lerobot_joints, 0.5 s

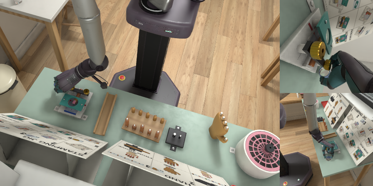R joints 33 69 6 113 33 -61 -65, 413 -309 25, -22 -69 -69, 95 -30 0, 22, tips 15 21 124, 14 71 125, 6 44 65, -10 41 57, -21 41 52. Torso joints 746. Base. Camera 909 142 942, -53 -10 -84, -29 95 7
{"j1.pos": 32.7, "j2.pos": 68.7, "j3.pos": 6.0, "j4.pos": 112.8, "j5.pos": 33.1, "j6.pos": -60.7, "j7.pos": -64.7, "grip.pos": 22, "thumb_x.pos": 15.1, "thumb_y.pos": 21.1, "thumb_z.pos": 124.0, "index_x.pos": 14.5, "index_y.pos": 71.5, "index_z.pos": 125.3, "middle_x.pos": 6.4, "middle_y.pos": 44.0, "middle_z.pos": 64.7, "ring_x.pos": -9.7, "ring_y.pos": 41.3, "ring_z.pos": 57.3, "little_x.pos": -21.4, "little_y.pos": 40.9, "little_z.pos": 52.3, "t1.pos": 745.7, "forward.pos": 0.0, "left.pos": 0.0, "turn_left.pos": 0.0}

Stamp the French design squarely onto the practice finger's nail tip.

{"j1.pos": 32.8, "j2.pos": 67.5, "j3.pos": 5.9, "j4.pos": 113.5, "j5.pos": 33.2, "j6.pos": -60.3, "j7.pos": -64.8, "grip.pos": 7, "thumb_x.pos": 16.0, "thumb_y.pos": 34.8, "thumb_z.pos": 121.4, "index_x.pos": 16.2, "index_y.pos": 58.1, "index_z.pos": 122.7, "middle_x.pos": 6.4, "middle_y.pos": 44.8, "middle_z.pos": 62.6, "ring_x.pos": -10.5, "ring_y.pos": 42.0, "ring_z.pos": 55.9, "little_x.pos": -21.3, "little_y.pos": 41.6, "little_z.pos": 50.9, "t1.pos": 745.8, "forward.pos": 0.0, "left.pos": 0.0, "turn_left.pos": 0.0}
